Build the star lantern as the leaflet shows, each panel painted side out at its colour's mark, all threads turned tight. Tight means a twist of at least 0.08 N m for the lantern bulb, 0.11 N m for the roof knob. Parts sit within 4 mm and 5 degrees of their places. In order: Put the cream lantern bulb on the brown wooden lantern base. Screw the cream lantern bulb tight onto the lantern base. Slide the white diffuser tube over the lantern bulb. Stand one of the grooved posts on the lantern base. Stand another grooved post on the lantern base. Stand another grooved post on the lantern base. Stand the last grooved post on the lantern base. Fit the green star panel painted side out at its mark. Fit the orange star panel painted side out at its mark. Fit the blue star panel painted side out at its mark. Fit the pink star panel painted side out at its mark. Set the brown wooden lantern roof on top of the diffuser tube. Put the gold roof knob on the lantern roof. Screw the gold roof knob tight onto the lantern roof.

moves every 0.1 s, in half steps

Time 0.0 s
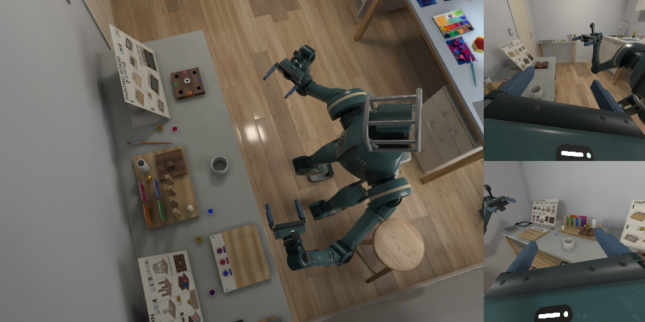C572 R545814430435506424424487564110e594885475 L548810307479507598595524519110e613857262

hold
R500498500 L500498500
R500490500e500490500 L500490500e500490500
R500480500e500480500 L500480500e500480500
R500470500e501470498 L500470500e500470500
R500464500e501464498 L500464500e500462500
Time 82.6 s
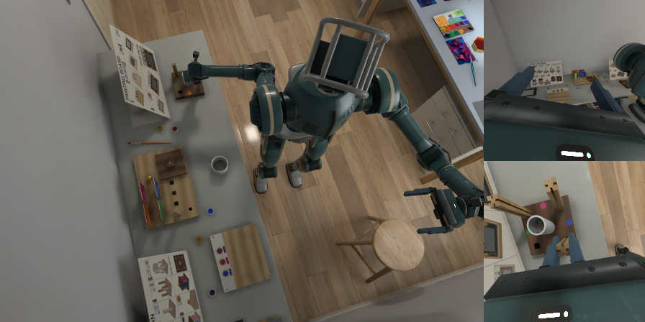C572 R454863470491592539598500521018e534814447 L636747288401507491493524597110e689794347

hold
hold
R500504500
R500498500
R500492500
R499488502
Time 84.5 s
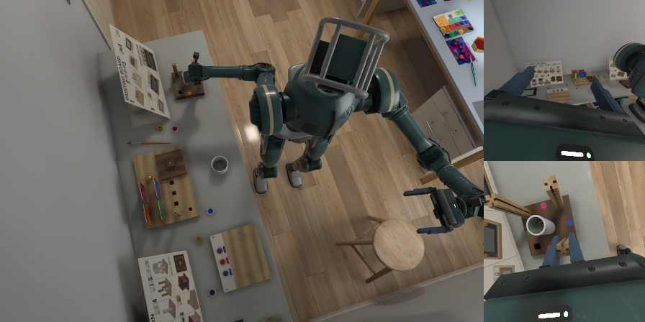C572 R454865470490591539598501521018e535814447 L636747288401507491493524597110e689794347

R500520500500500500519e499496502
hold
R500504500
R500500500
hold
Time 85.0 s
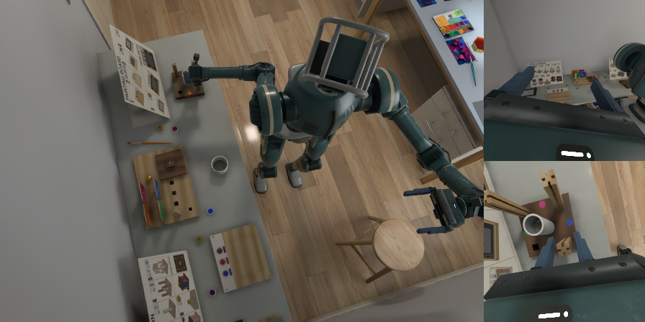C572 R454867470490591539598501521037e535814447 L636747288401507491493524597110e689794347

hold
R500476500
R499452497e501494504
R499436496500498500500e497500501
R497440482498494499500e495498503
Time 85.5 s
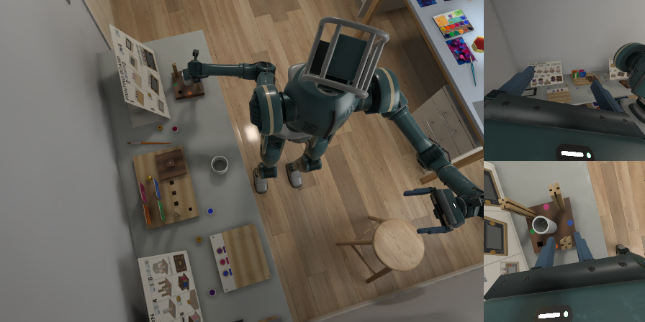C572 R454857469490591539597501522037e535813448 L636747288401507491493524597110e689794347

R489456452497486497500e488494504
R479476419496478494500e478500501
R473492392494470494500e470510496
R472498381494468494500e463516492
R471498379494466494500
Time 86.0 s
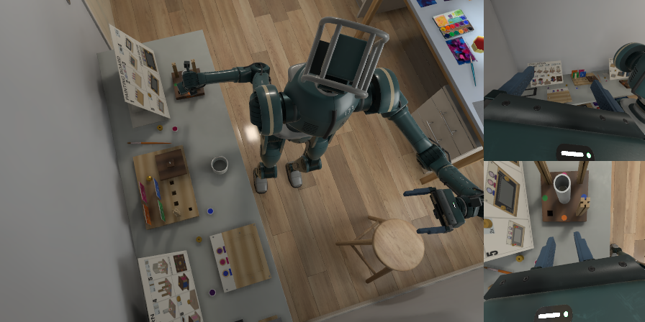C572 R448852445486594532590499544037e529814447 L636747288401507491493524597110e689794347

R472500377493466496500
R472500377493466496500
R472500377493466496500
R472500377494464498500
R473500379494464498500
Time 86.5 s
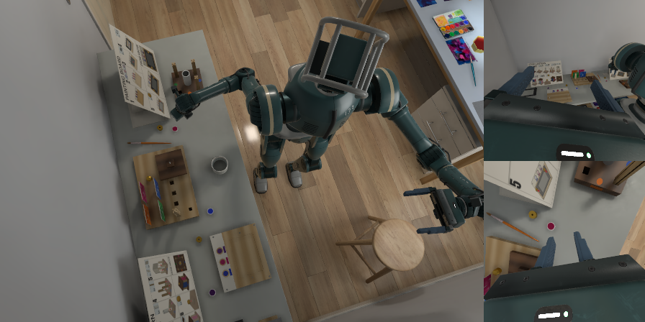C572 R441852413480595522571499570037e514818443 L636746288401507491493524597110e689794347

R472498377496464499500e430518464
R474498377496464499500e428518457
R478498377496466501500e430512456
R482498376496466501500e425490466
R491498375497464503500e425484466
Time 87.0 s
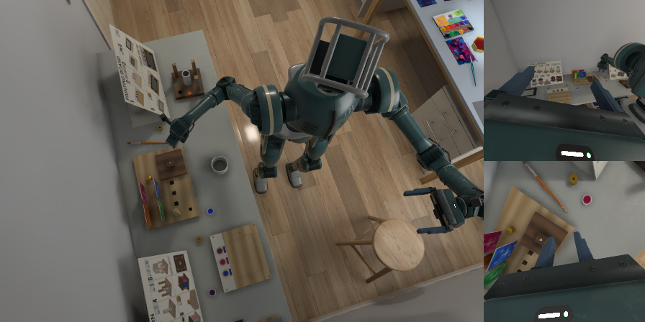C572 R435851380474596512545501589037e495820433 L636746288401507491493524597110e689794347

R498500375497464503500e430492456
R502498374497466503500e437502441
R500496374497466503500e429486440
R500498374499464504500e425470441
R502500374500464506500e430474432
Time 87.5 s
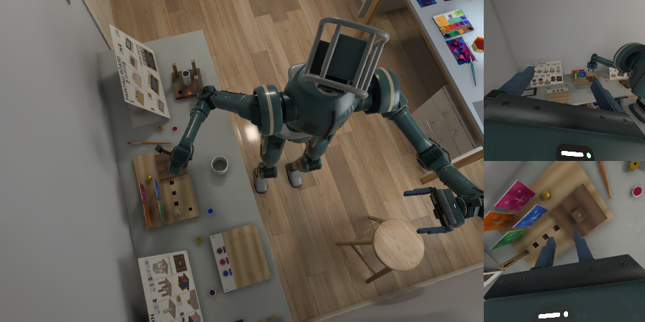C572 R435851351469595503518503598037e475816419 L636747288401507491493524597110e689794347

R502498374498464506500e442482422
R502498374498466506500
R502496374500466506500
R503496377499466508500
R501498389499468508500
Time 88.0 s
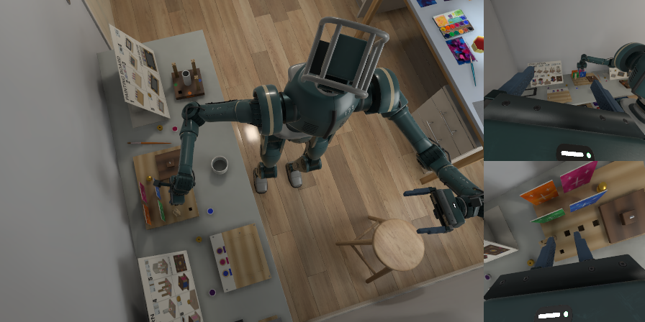C572 R436850318463593493487503599037e462810397 L636746288401507491493524597110e689794347

R502500406500474506500
R502510437501482504500
R501518466
R499518489
R501506498498498499500
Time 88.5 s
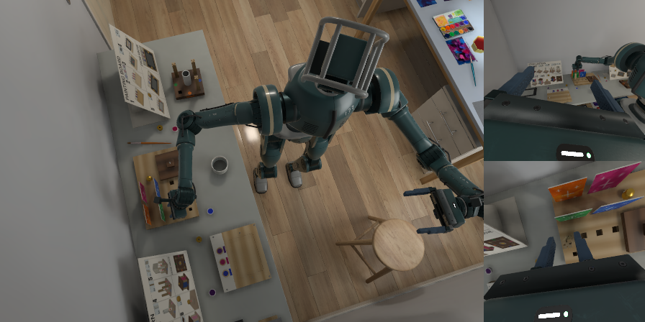C572 R436852304461591488474501597037e458806385 L636747288401507491493524597110e689794347

hold
hold
R500520500
R500538500499502502500
R499550502
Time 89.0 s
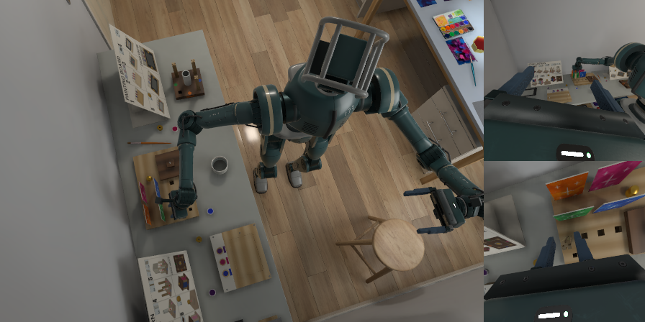C572 R436857304461591488474502597037e458807386 L636747288401507491493524597110e689794347

R500550500
R500544500
R500536500
R500522500
hold
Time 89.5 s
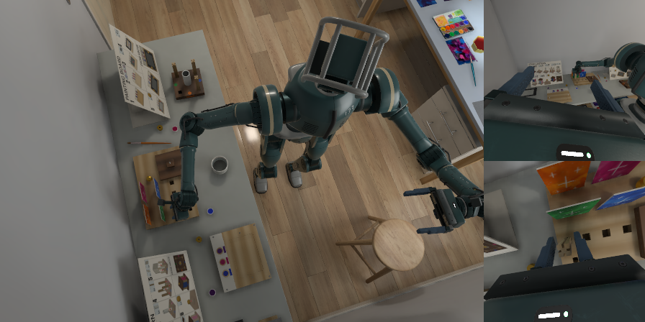C572 R436866304460591488474501597037e460810386 L636747288401507491493524597110e689794347

hold
R500498500500500500464
hold
hold
hold
hold
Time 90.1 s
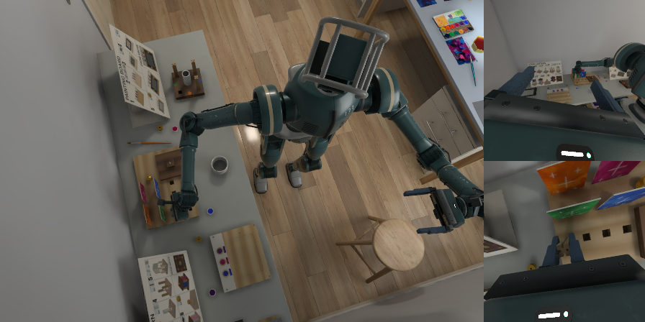C572 R436866304460591488474501597018e460810386 L636747288401507491493524597110e689794347

hold
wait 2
R500476500
R501452504
R499444529
R497452558
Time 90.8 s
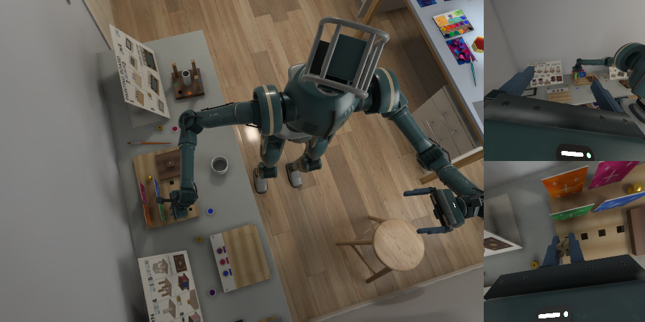C572 R436858306460591488474502597018e459808388 L636747288401507491493524597110e689794347

R495462591
R492470611
R493484622502502501500
R492494624
R492498626502502501500e570514606
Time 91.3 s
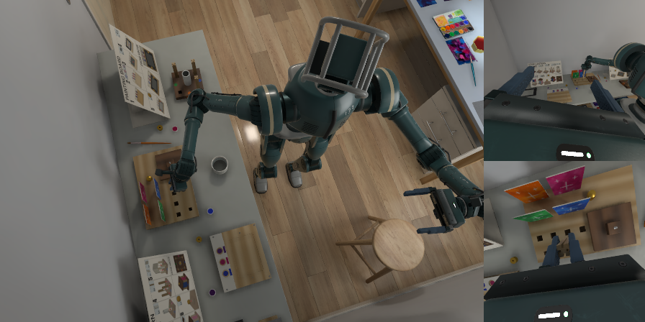C572 R435852334461591488474502597018e468810415 L636747288401507492493524597110e689794347

R492498626e589532593
R494500625500502500500e599532584
R496500625e605528571
R494500625502502501500e606528554
R495500623e601522544
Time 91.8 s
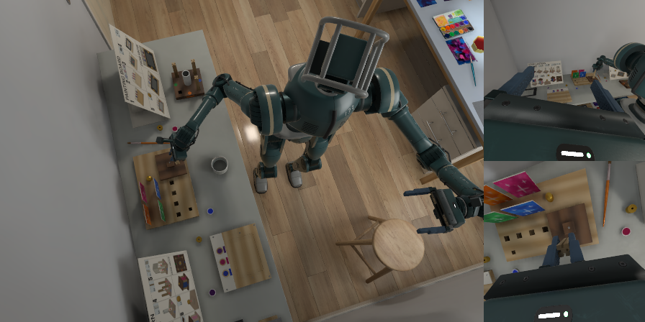C572 R433852366460591488475502597018e494817435 L636746288401507492493524597110e689794347

R495500623e596516534
R495500623500502500500e589512523
R494502625e580506520
R492500624e567504514
R494498625502502501500e558500511
